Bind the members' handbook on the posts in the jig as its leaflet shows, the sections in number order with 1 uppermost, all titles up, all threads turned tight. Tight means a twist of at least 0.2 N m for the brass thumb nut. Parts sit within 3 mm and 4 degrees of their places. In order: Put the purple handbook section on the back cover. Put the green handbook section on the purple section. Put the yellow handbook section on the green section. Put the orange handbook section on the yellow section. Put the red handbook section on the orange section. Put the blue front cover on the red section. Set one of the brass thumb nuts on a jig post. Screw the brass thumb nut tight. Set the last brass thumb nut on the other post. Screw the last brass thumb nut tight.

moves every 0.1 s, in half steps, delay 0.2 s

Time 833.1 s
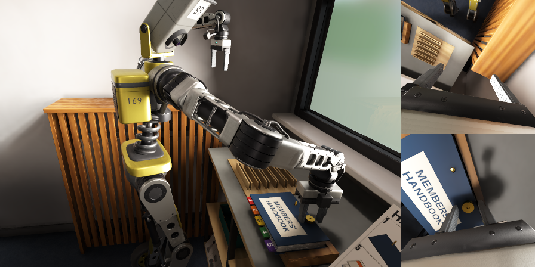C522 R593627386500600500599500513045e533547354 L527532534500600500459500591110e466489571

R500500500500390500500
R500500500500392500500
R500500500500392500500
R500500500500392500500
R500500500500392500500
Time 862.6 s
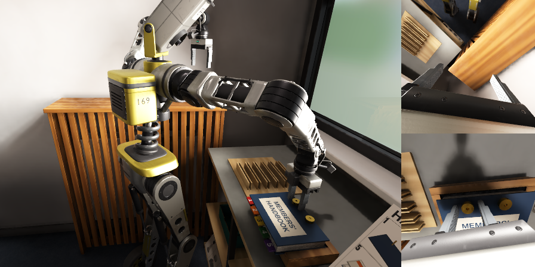C522 R589627406500600500538500407045e547529366 L505532550500600500436500577110e436489569

hold
hold
hold
hold
R500500500500546500500
R500500500500592500500
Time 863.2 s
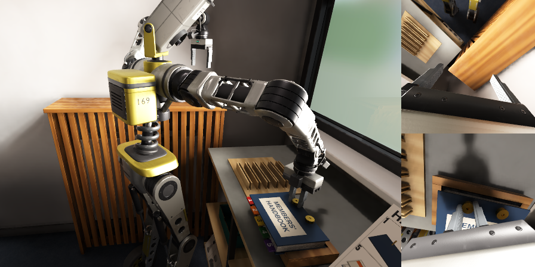C522 R589627406500600500557500418024e547529367 L505532550500600500436500577110e436489569

R500500500500610500500
R502500500500612500500e495504495
R502500498500612500500
R502500498500612500500
R502500498500612500500
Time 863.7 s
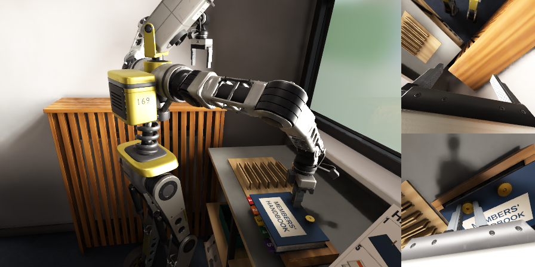C522 R589627406500600500467500406023e547530366 L505532550500600500436500577110e436489569

R501500496500612500500
R499498496500614500500
R499498496500614500500
R499498494498612500500
R499498494498612500500
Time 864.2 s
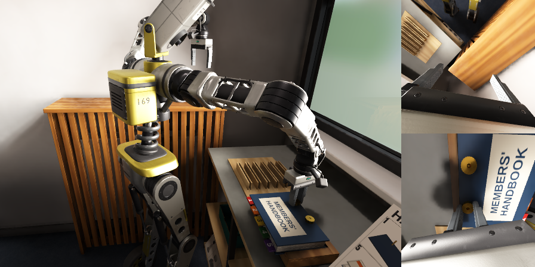C522 R590627407500600501402500481023e547530366 L505532550500600500436500577110e436489569

R497498494498612500500
R497498494498612500500
R497498494500614500500
R495500495500614502500
R495500495500612502500e495506495
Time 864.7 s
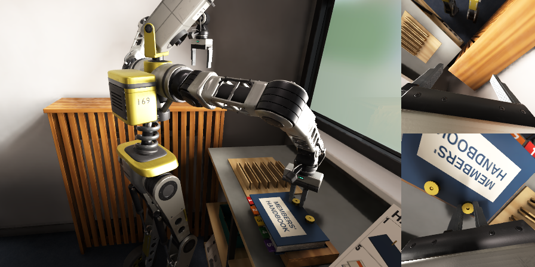C522 R590627406501600501433500575023e547529367 L505532550500600500436500577110e436489569

R495498495498612502500
R495498497498612502500
R495498497500612502500
R495498497500612502500
R498498498500614502500
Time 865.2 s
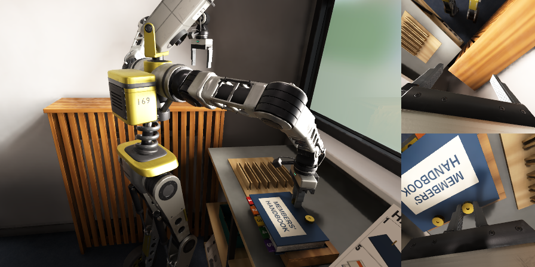C522 R590627406501600500520500598023e546530366 L505532550500600500436500577110e436489569

R498498498500614502500
R498498498500612500500
R498498498500612500500
R500498500500612500500
R500498500500612500500
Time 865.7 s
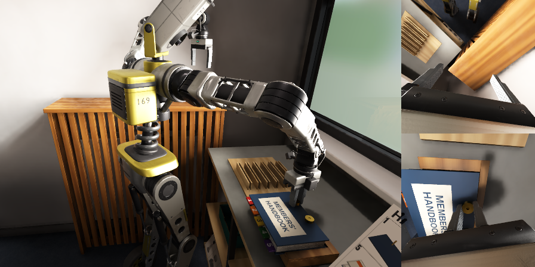C522 R589627406500600500595500532023e547530366 L505532550500600500436500577110e436489569

R500498500500606500522
R500498500500570500500
R500498500500530500500
R500500500500508500500
hold
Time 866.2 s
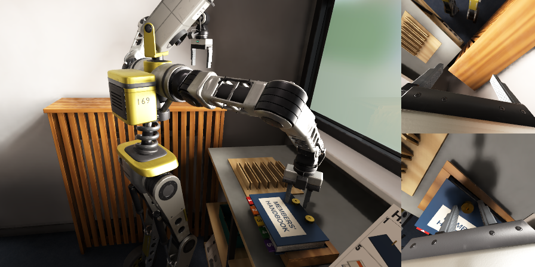C522 R589627406500600500588500452045e547530366 L505532550500600500436500577110e436489569

hold
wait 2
R498500500500454500500
R500500500500408500500
R500500500500388500500
R500500500500388500500e497508496
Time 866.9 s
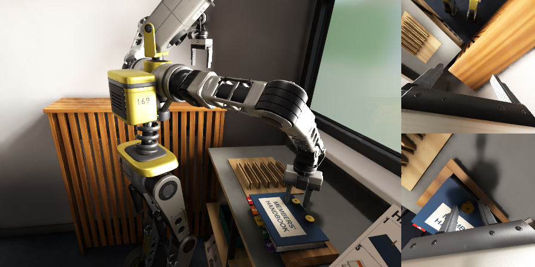C522 R589627406500600500598500481045e547529366 L505532550500600500436500577110e436489569

R500500500500388500500
R500500502500388500500
R500500500500388500500
R500500500500388500500
R500500500500388500500
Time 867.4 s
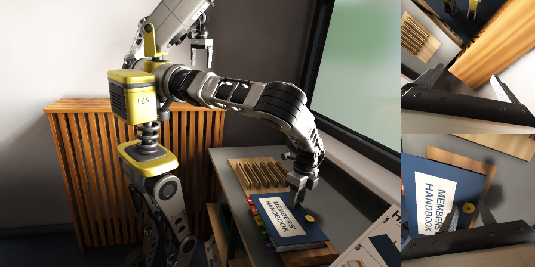C522 R589627406500600500573500568045e546530366 L505532550500600500436500577110e436489569

R500500500500388500500
R500500500500388500500
R500500500500388500500
R500500500500388500500
R500500500500386500500
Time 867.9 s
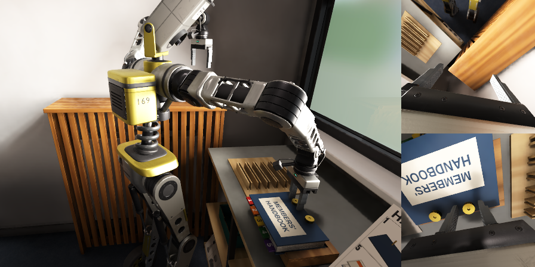C522 R589627406500600500479500598045e546530366 L505532550500600500436500577110e436489570

R500500500498386500500
R500500500498388500500
R500500500500388500500
R500500500502388500500
R500500500500388500500
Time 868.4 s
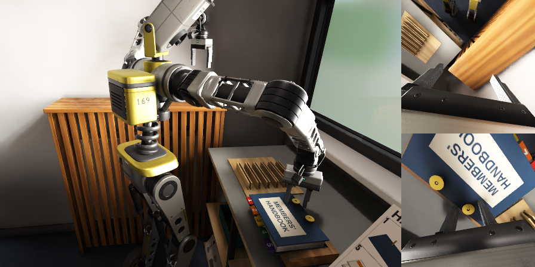C522 R589627406500600500405500531045e547529366 L505532550500600500436500577110e436489570

R500500498500388500500
R500500500500388500500e495506495
R502500500500388500500
R500500502500388500500
R500500500500388500500
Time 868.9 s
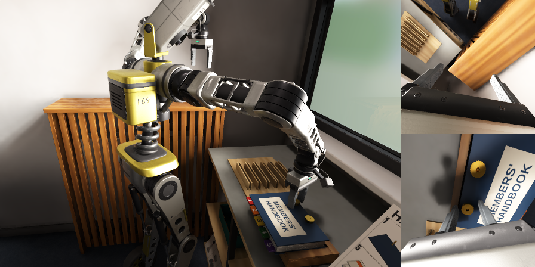C522 R589627406500600500425500434045e546530366 L505532550500600500436500577110e436489570

R500500500500388500500
R500500500500388500500
R500500500500388500500
R500500500502394500460
R500500500502430500460
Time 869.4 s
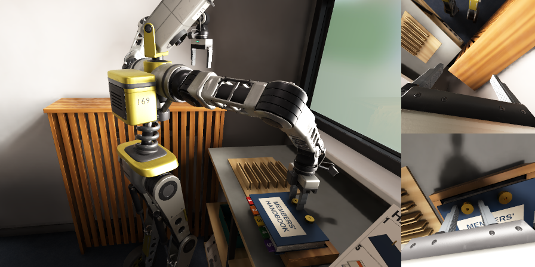C522 R589627406500600500529500404045e547530366 L505532550500600500436500577110e436489569

R500500500500470500472
hold
R500500498500498500500
hold
hold
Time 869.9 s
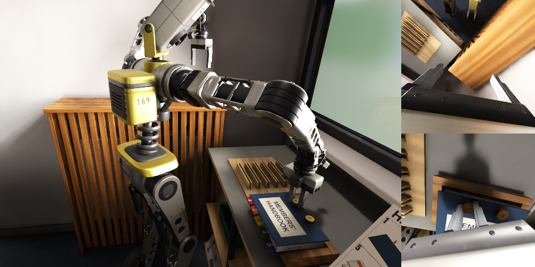C522 R589627406500600500558500419023e547530366 L505532550500600500436500577110e436489569

R500500498500546500500
R500500498500592500500
R500500498500612500500
R502500498498614500500
R502500498498614500500
R502500498500614500500
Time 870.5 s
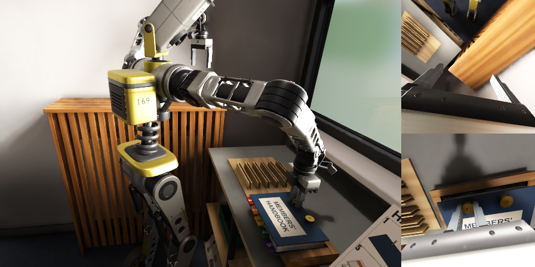C522 R589627406500600500499500400023e547529366 L505532550500600500436500577110e436489569

R500500498500614500500
R499498496500614500500e495506495
R499498496500614500500
R499498496500614500500
R499500496498614500500
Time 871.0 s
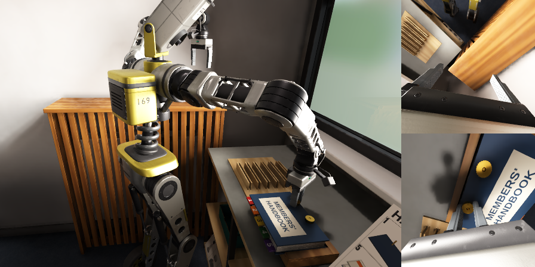C522 R589627406500600500413500450023e546530366 L505532550500600500436500577110e436489570

R499500496500614500500
R497498496500614500500
R497498496500616502500
R497498496500614502500
R497498496500614502500
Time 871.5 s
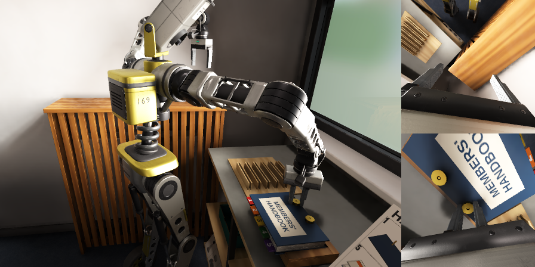C522 R590627406501600500408500540023e547530366 L505532550500600500436500577110e436489570

R497498496500614502500
R497498496500614502500
R495498497500614502500
R496498499500614502500
R496498499500614502500
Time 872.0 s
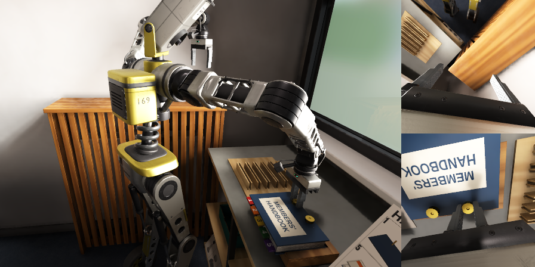C522 R590627406501600500499500600023e547530366 L505532550500600500436500577110e436489570

R498498498500614502500
R498498498500614502500
R498498498500614500500e495506495
R498498498500614500500
R498498500500614500500
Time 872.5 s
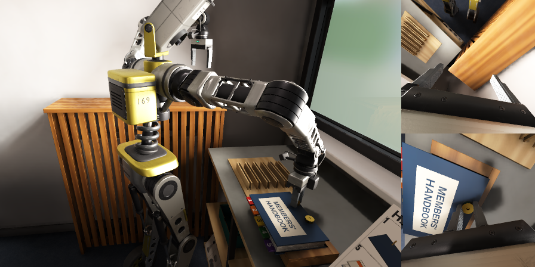C522 R590627406500600500586500552023e547530366 L505532550500600500436500577110e436489570

R500498500500614500500
R500498500500608500522
R500498500500570500500
R500498500500530500500
R500500500500508500500
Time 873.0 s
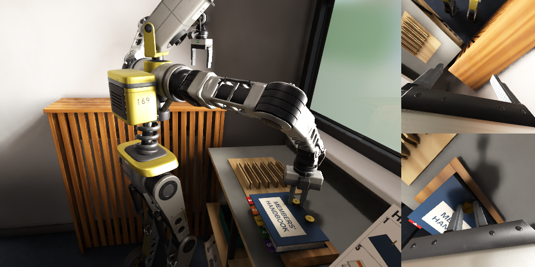C522 R589627406500600500590500456045e546530366 L505532550500600500436500577110e436489569

hold
hold
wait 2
R498500500500454500500
R498500500500408500500
R500500500500390500500
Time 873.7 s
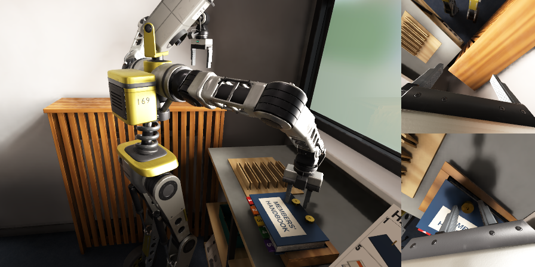C522 R589627406500600500587500450045e546530366 L505532550500600500436500577110e436489570

R502500500500388500500
R500500500500388500500
R500500500500388500500
R500500500500388500500
R500500500500388500500
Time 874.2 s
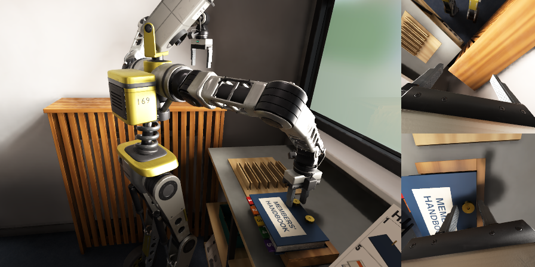C522 R589627406500600500586500551045e547530366 L505532550500600500436500577110e436489570

R500500500500388500500
R500500500500388500500
R500498500500388500500
R500500500500388500500e497508496
R500500500498386500500
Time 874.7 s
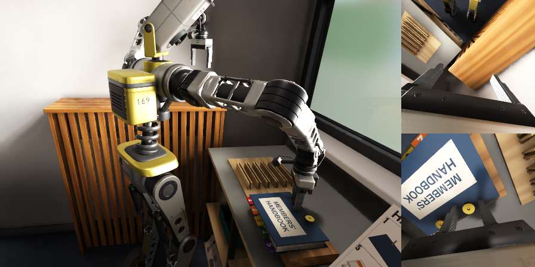C522 R589627406500600500510500599045e547529366 L505532550500600500436500577110e436489570

R502500500500386500500
R500500500500388500500
R500500500500388500500
R500500500500388500500
R500500500500388500500
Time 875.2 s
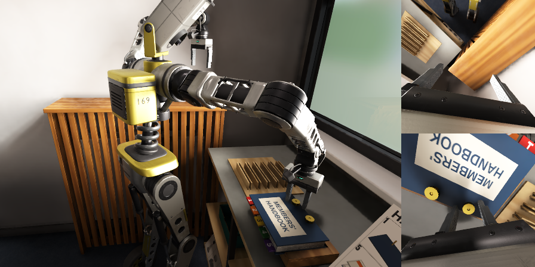C522 R589627406500600500419500559045e546530366 L505532550500600500436500577110e436489570

R500500500500388500500
R500500500500388500500
R500500500500388500500
R500500500500388498500
R500500500500388498500
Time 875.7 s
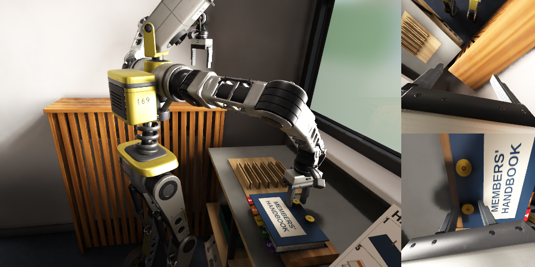C522 R589627406500600500413500452045e547529366 L505532550500600500436500577110e436489570

R500500500500388500500
R500500500500388500500
R500500500500388500500
R500500500500388500500
R500500500500394500460e497508496
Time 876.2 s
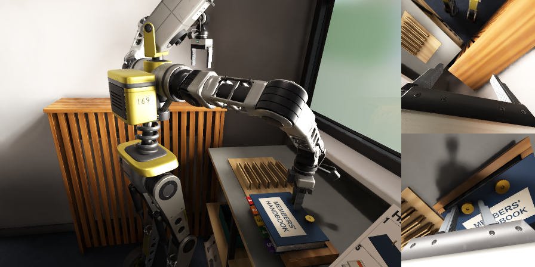C522 R589627406500600500487500401045e547529366 L505532550500600500436500577110e436489570

R500500500500430500460
R500500500500470500472
R500500500500492500500
hold
hold
